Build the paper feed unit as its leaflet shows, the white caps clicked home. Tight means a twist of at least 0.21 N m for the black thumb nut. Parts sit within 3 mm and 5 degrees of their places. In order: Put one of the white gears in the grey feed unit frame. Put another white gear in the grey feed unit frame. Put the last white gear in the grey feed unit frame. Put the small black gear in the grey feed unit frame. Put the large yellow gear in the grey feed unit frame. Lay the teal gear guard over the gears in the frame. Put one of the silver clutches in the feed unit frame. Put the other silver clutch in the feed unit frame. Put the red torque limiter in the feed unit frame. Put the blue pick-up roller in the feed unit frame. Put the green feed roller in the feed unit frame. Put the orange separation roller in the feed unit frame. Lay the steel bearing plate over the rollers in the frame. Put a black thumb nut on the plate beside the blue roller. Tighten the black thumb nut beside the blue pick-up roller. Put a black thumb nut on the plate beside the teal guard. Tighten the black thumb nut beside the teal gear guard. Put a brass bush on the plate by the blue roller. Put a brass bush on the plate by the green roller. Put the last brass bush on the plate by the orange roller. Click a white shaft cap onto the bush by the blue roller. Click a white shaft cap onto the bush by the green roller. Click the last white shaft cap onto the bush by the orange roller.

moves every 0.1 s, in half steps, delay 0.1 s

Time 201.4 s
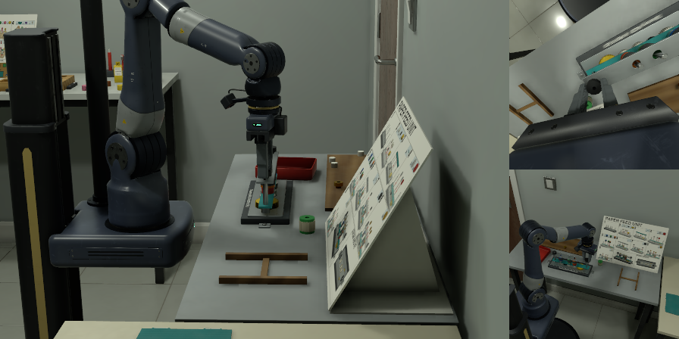C515 R504618667500600500534500594027e443528716

R499502502500596500500
R499502502500596500500
R499502502500594500500
R499502502500596500500
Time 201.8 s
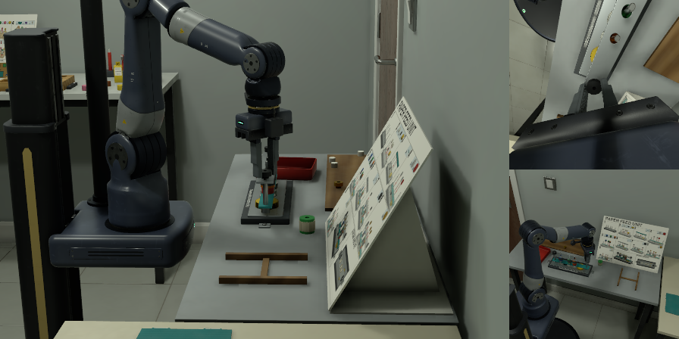C515 R504618667499600500587500549027e443528716

R499502502500594500500
R499504502503596499500
R499502502501594498500
R499502502500594500500
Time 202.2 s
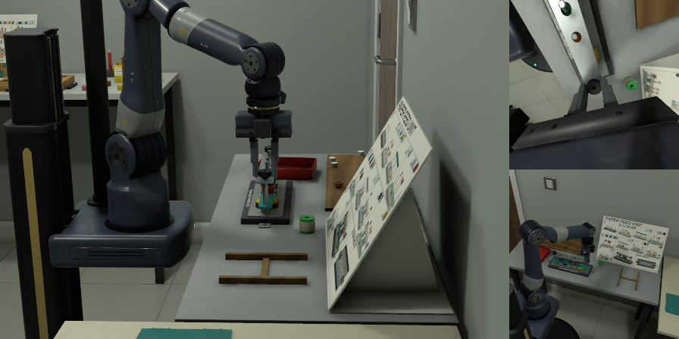C515 R504618667500600501598500480027e443528716

R499502502500594500500
R499502502500594500500
R499502502500596500500
R499502502500596500500
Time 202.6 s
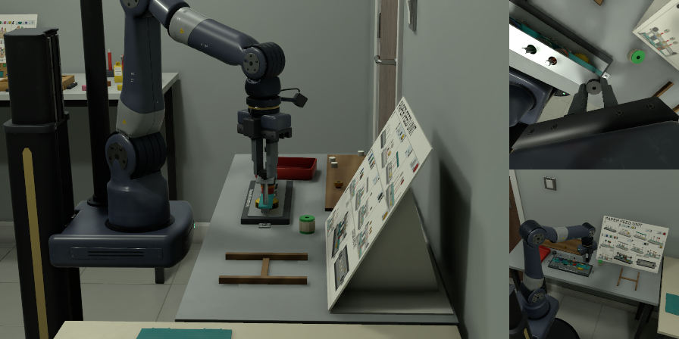C515 R504618667499600500563500422027e443528716

R500502500501596498500
R500502500501594498500
R500502500500594500500
R499504502502594501500
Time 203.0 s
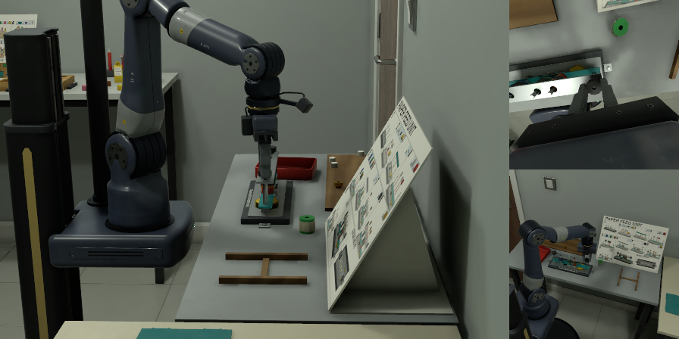C515 R504618667500600500487500401027e443528716

R499504502502564501500
R500502500500526500500
hold
hold
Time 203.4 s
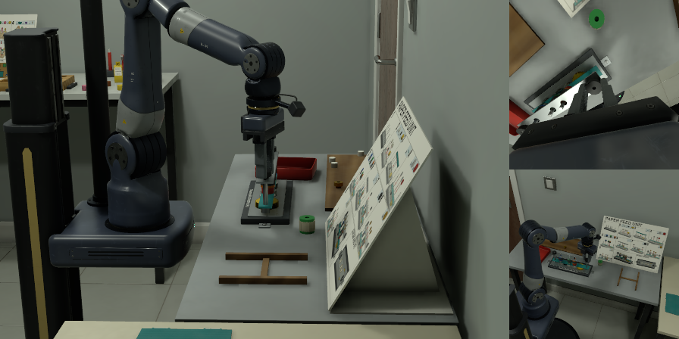C515 R504618667500600500460500408027e443528716

R500502500500500500510
R500502500500500500507
hold
hold
R499500502500484500500
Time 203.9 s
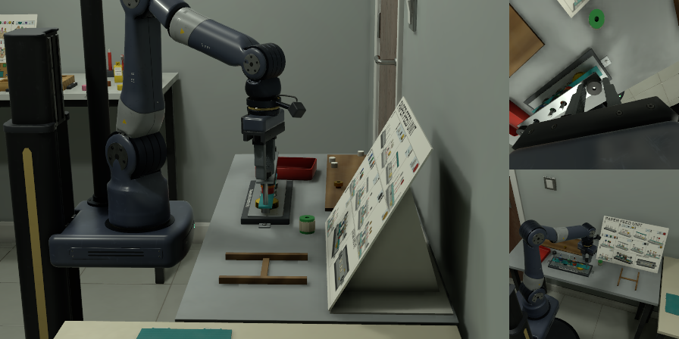C515 R505619667499600500460500408034e443528716

R499500502500442500500
R498500499500406500500
R498500499500392500500
R500500500500390500500
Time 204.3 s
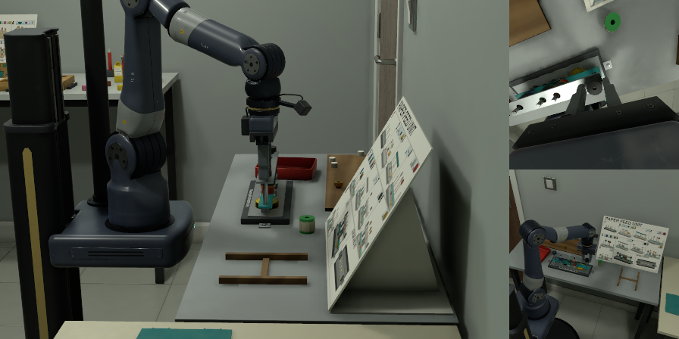C515 R504619668499600500497500400034e443528716

R500500500500390500500
R500498500500390500500
R500498500500390500500
R500500500500392500500
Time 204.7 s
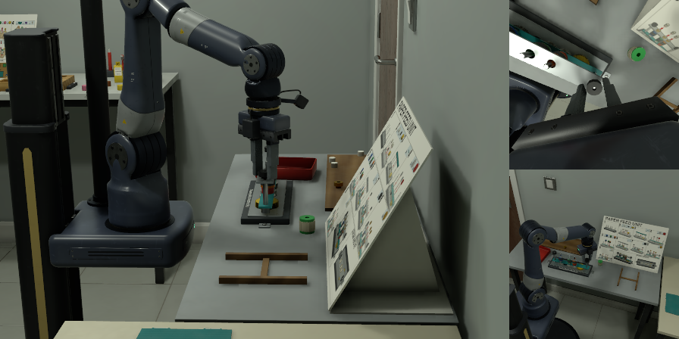C515 R504619667499600500572501431034e443528716

R500500500500390500500
R498500499500390500500
R498500499500390500500
R500500500500390500500
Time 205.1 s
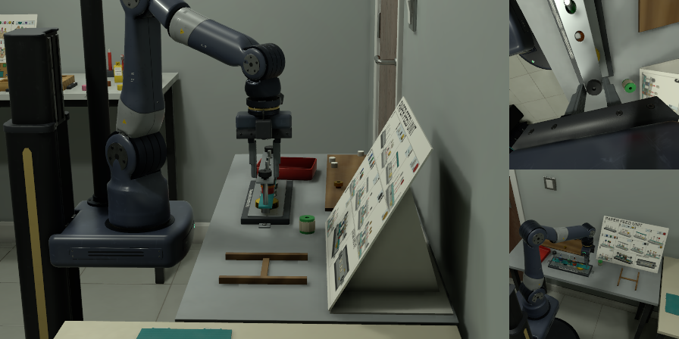C515 R504619667500600500600500506034e443528716

R500500500500390500500
R499500502500390500500
R499500502500392500500
R500498500500390500500
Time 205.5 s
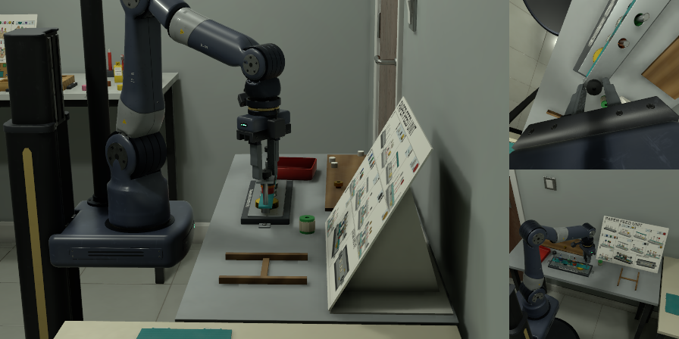C515 R504619668500600501564500577034e443528716

R500498500500390500500
R498500499500390500500
R498500499498392499500
R500500500498390499500
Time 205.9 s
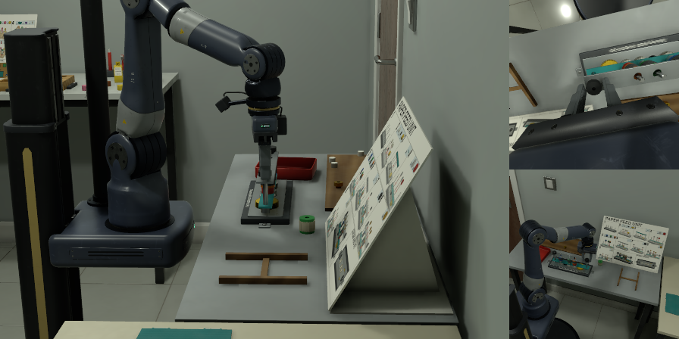C515 R504619668500600501487499599034e443528716

R500500500500390500500
R500500500500392500500
R500498500500390500500
R500498500498390499500
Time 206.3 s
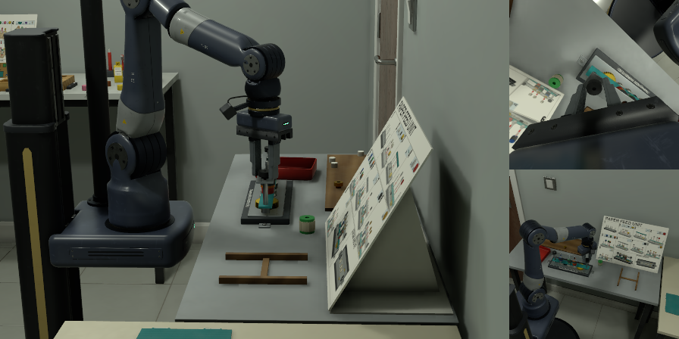C515 R504619667500600501419499558034e444528716

R498500499498392499500
R497500501500390500500
R500500500500388500500
R500500500500406500500
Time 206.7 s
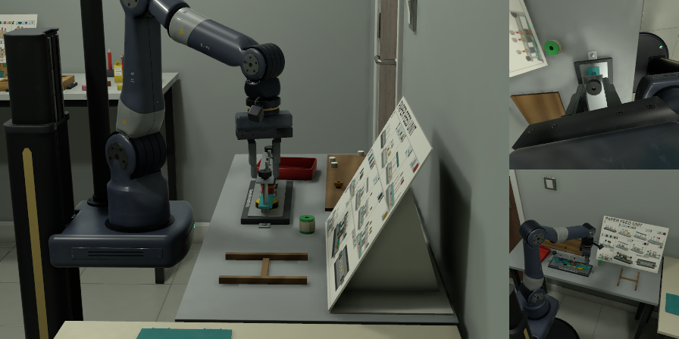C515 R504619667500600501402500480034e443528716

R500500500500450500500
R500500500500486500500
hold
hold
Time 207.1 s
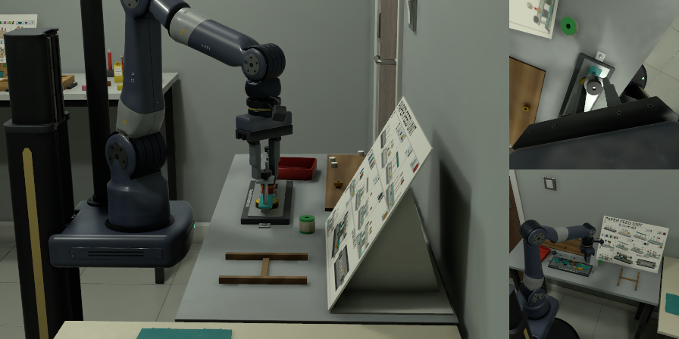C515 R504619667499600501420500441034e444528716

R497498501500500500466
hold
R500500500
hold
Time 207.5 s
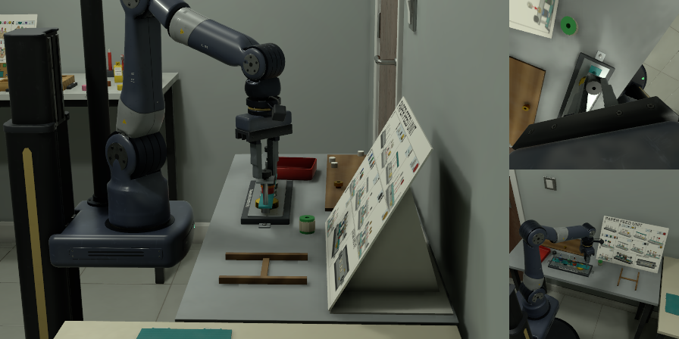C515 R504619668499600501420500441027e443528716

R500500500500518500500
R500500500500560500500
R500500500500594500500
R500500500500606500500
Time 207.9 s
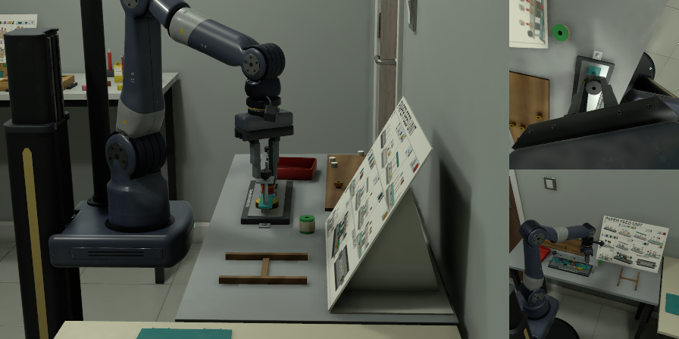C515 R504619668499600501406500466027e443528716

R500500500500610500500
R498500499500612500500
R498500499500610500500
R498500499500608500500
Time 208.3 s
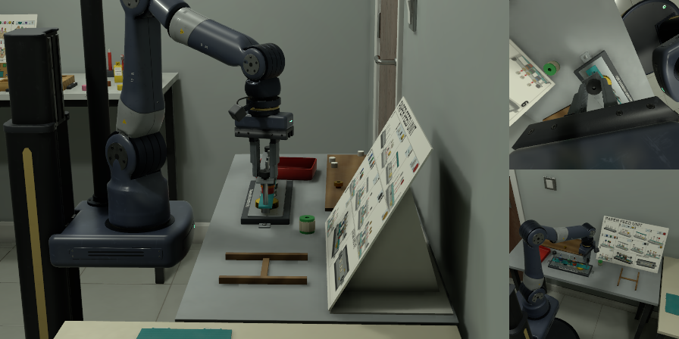C515 R505619668500600501412499547027e443528716

R498500499500608500500
R498500499500610500500
R497500501500612500500
R497500501500610500500
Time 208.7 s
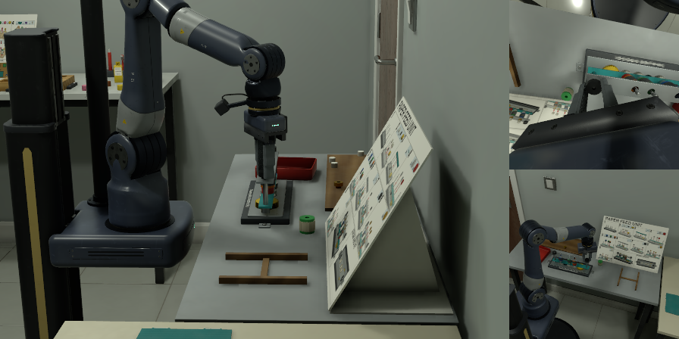C515 R505619667500600500473500596027e443528716

R497500501502610501500
R497500501502610501500
R497500501500612500500
R497500501500610500500
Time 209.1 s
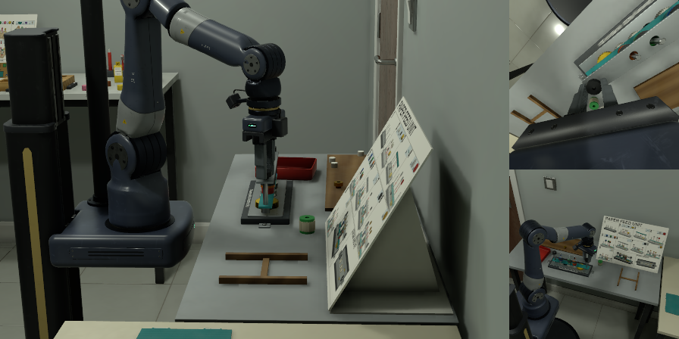C515 R505619667500600500553500585027e443528716

R499500502502608501500
R499500502502608501500
R499500502500610500500
R499500502500610500500
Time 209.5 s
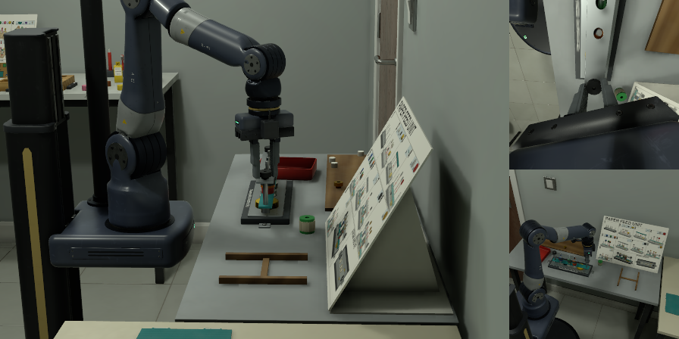C515 R504619667499600500598501519027e444528716

R499500502501610498500
R499500502501610498500
R499500502500610500500
R499500502500610500500
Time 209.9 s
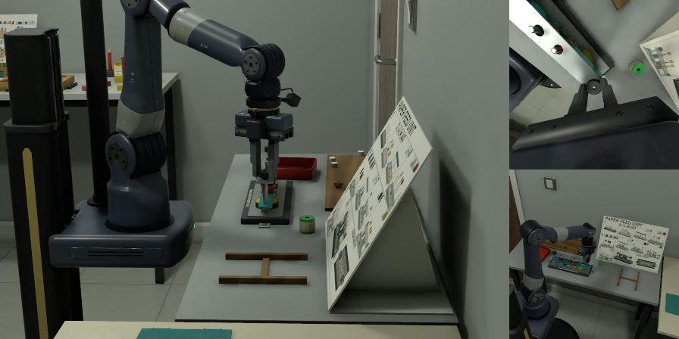C515 R504619667499600500581501441027e443528716

R499500502500610500500
R499500502500610500500
R500500500501610498500
R500500500500610500500
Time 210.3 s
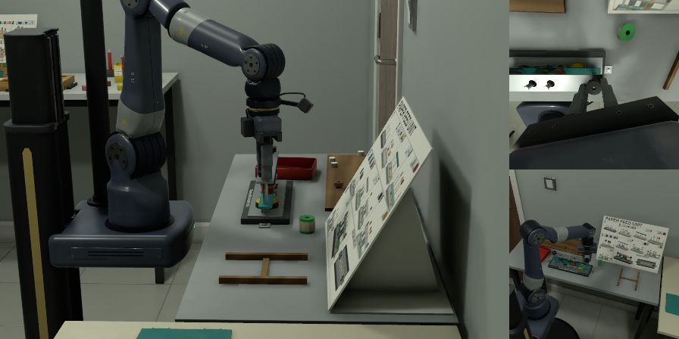C515 R504619667499600500512501401027e443528716

R500500500500594500500
R500500500500550500500
hold
R500500500500502500500
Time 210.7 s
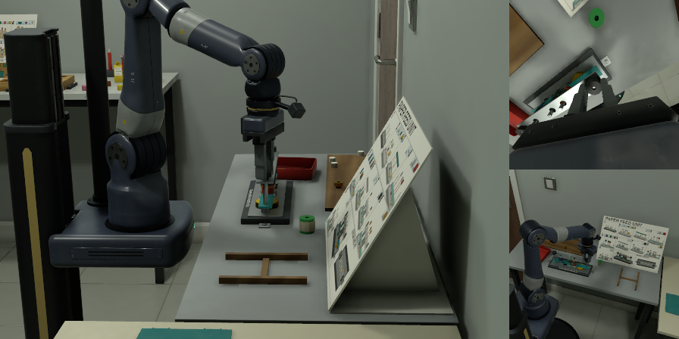C515 R504619667499600500460500408027e443528716

hold
hold
R500500500500500500510
R500500500500500500507
hold
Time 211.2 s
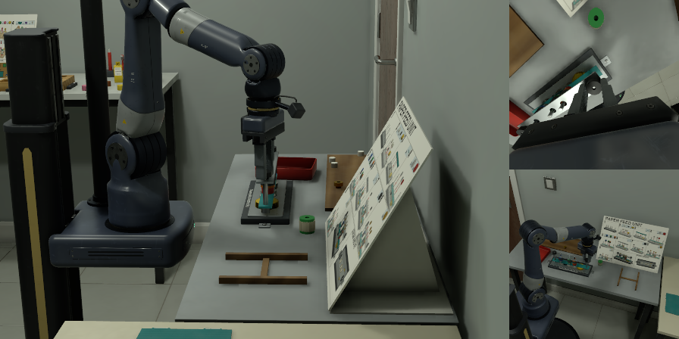C515 R504619667499600500459500409028e443528716

hold
R500500500500482500500
R500500500500440500500
R500500500500406500500
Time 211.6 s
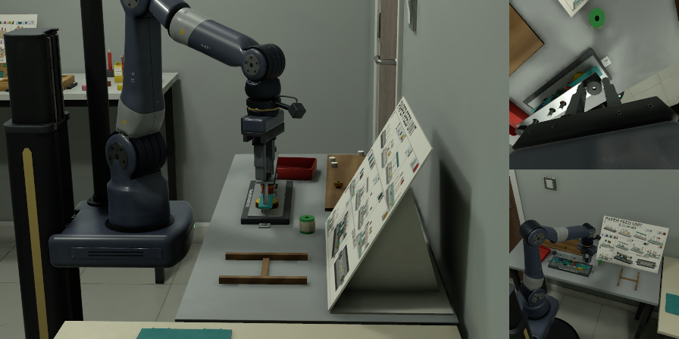C515 R504619667499600500464500407034e444528716

R500498500500394500500
R500498500500390500500
R498500499500390500500
R498500499500390500500
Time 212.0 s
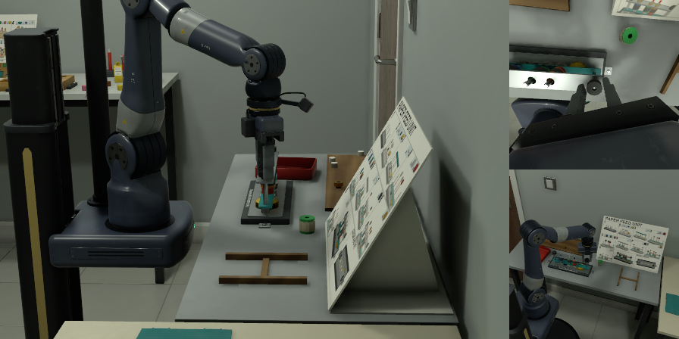C515 R505619667499600500538501407034e444528716

R500500500500392500500
R499500502500390500500
R499500502500390500500
R500498500500390500500
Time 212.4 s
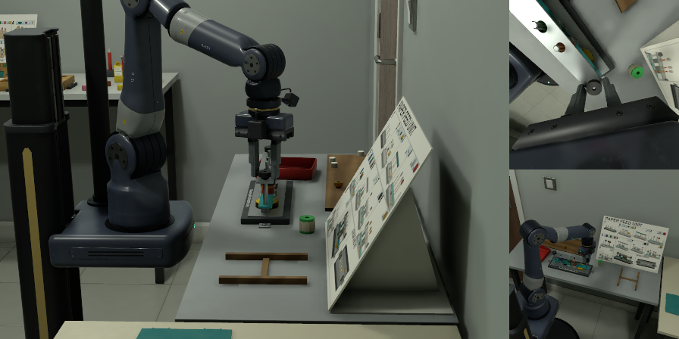C515 R504619668499600500594501465034e443528716

R500498500500390500500
R500500500500392500500
R498500499500392500500
R498500499500390500500
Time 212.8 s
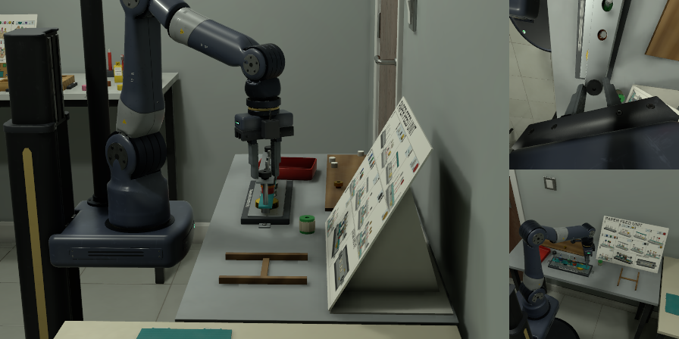C515 R504619668500600500589500545034e443528716

R500500500500390500500
R500500500500392500500
R500500500500390500500
R500498500500392500500
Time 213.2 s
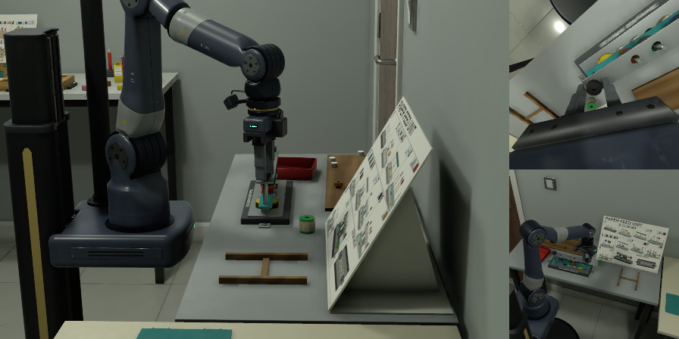C515 R504619668500600501528499596034e443528716

R500498500500390500500
R500500500500390500500
R498500499500390500500
R498500499498390499500
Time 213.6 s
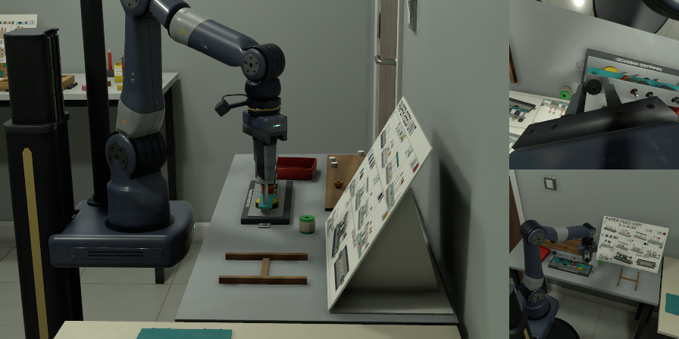C515 R505619668500600501449499586034e444528716

R499500502498390499500
R499500502500392500500
R500498500500390500500
R500498500500390500500
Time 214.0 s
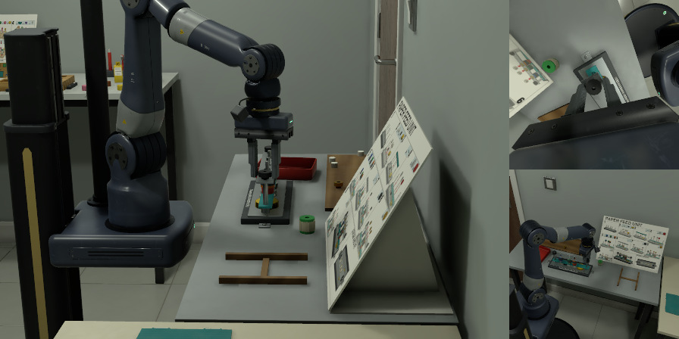C515 R504619668500600501402499521034e443528716

R500500500498390499500
R498500499498408499500
R498500499500450500500
R500500500500484500500
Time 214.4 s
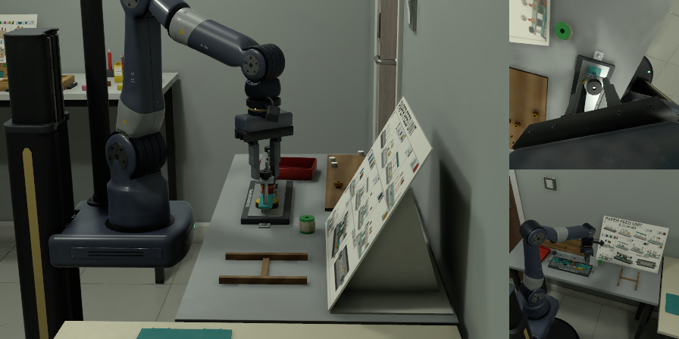C515 R504619668500600500415500447034e443528716

hold
hold
R500498500500502500466
hold
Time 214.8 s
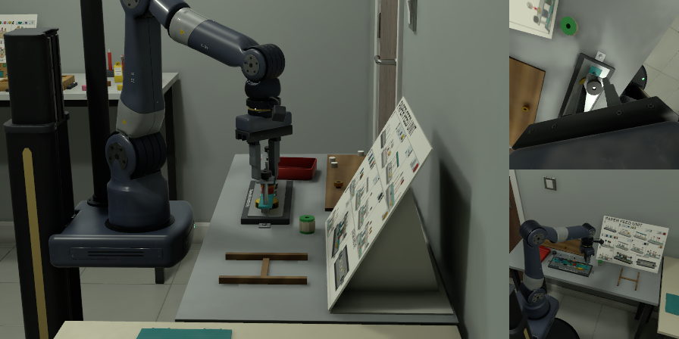C515 R504619668500600500419500441034e443528716

hold
R500500500
R500500500500516500500
R500500500500558500500
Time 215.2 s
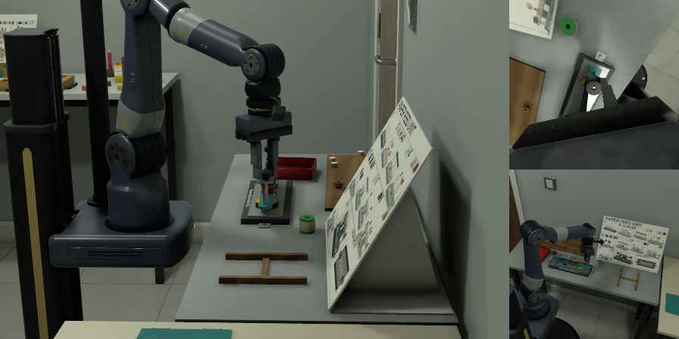C515 R504619667499600500419500441027e443528716

R500500500500594500500
R500500500500608500500
R500500500500610500500
R500500500500610500500
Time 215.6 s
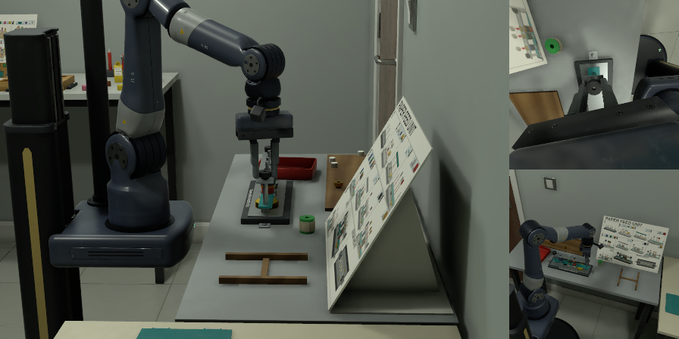C515 R504619668499600500400499497027e443528716

R500500500500608500500
R500500500500608500500
R500500500501610498500
R498500499501610498500
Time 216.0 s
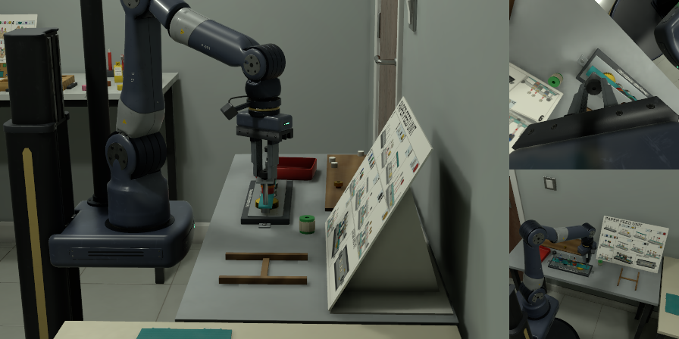C515 R504619667499600500430499571027e444528716

R497500501500610500500
R497500501500608500500
R499500502502610501500
R499500502502610501500
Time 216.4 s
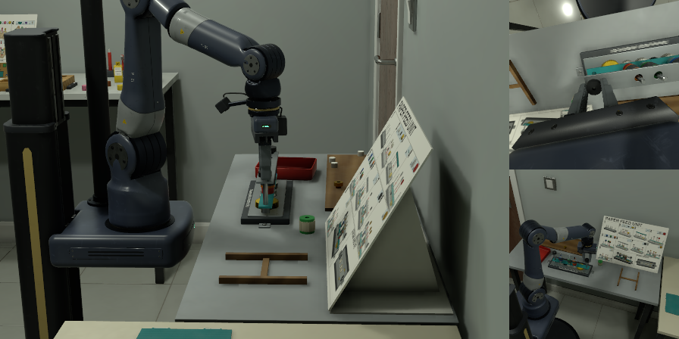C515 R505619667500600500505500600027e443528716

R499500502500610500500
R499500502500610500500
R499500502501610498500
R499500502501608498500
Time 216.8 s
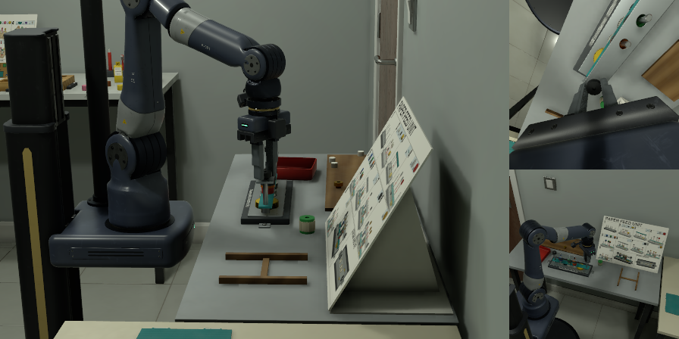C515 R504619667499600500577501564027e444528716

R499500502501610498500
R499500502501610498500
R499500502501610498500
R499500502501610498500
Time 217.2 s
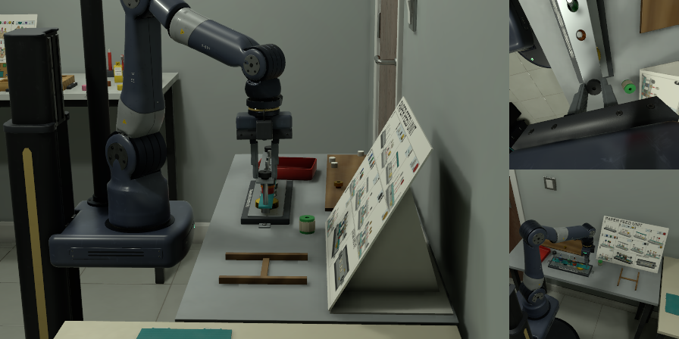C515 R504619667499600500599501488027e444528716

R499500502501610498500
R499500502500610500500
R499500502500610500500
R499500502500612500500
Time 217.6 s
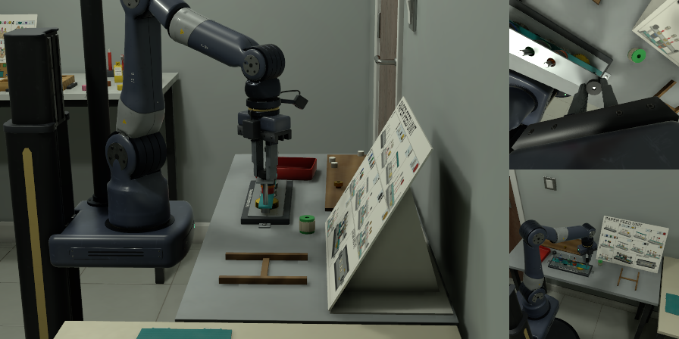C515 R504619667499600500559501419027e444528716

R500500500500610500500
R500500500501608498500
R500500500501594498500
R500500500500552500500
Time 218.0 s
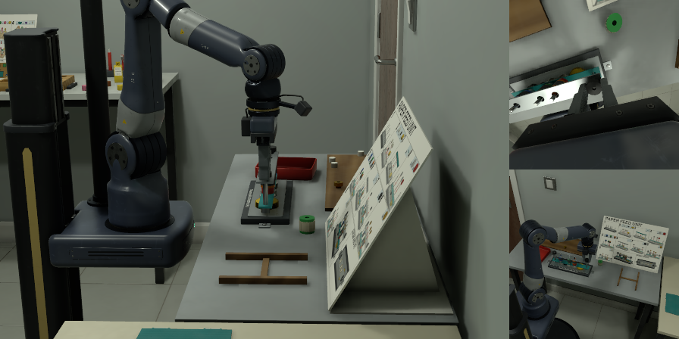C515 R504619667499600500481500402027e444528716

hold
hold
R500500500500500500510
R500500500500500500507
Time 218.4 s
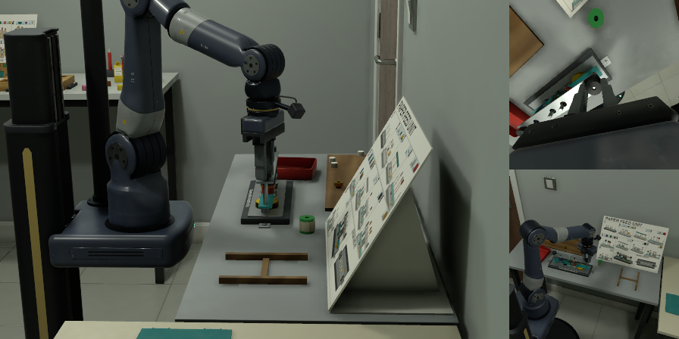C515 R504619667500600500459500409027e443528716

hold
hold
R500500500500496500500
R500500500500464500500
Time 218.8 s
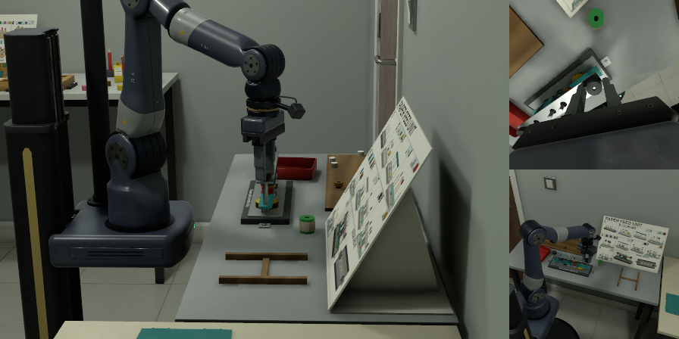C515 R504619667500600500459500409034e444528716

R500498500500420500500
R499498502500396500500
R497500501500392500500
R498500499500390500500
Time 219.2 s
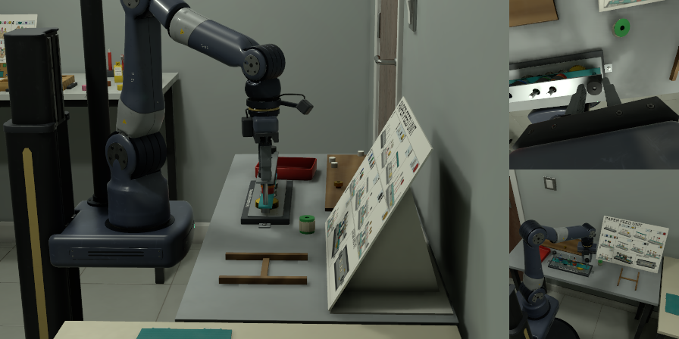C515 R504619668499600500528500404034e443528716

R500500500500390500500
R500500500500390500500
R500500500500392500500
R500498500500390500500
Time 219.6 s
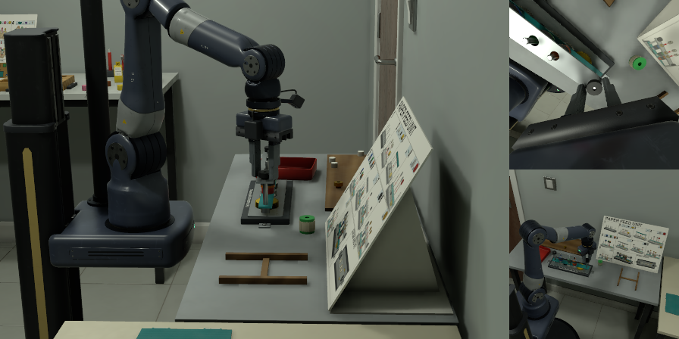C515 R504619668500600500584501446034e443528716

R500498500500390500500
R498500499500392500500
R498500499500390500500
R500500500500390500500
